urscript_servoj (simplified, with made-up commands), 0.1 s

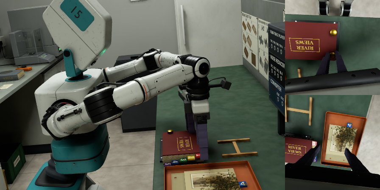R joints 122 46 -109 84 -69 96 35, 503 -292 102, 0 0 -100, 1 -100 0, 96. L joints 104 8 -90 76 -77 95 -100, 480 -6 52, 0 0 -100, -20 98 0, 21. Torso joints 240. Camera 443 -1336 608, -10 95 -29, 99 7 -11
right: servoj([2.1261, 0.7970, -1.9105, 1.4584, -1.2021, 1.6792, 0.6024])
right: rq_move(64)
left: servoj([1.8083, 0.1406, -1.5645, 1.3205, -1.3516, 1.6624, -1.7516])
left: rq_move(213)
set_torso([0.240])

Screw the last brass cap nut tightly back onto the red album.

left: servoj([1.7839, 0.1395, -1.5295, 1.3180, -1.3805, 1.6877, -2.2661])
left: rq_move(255)
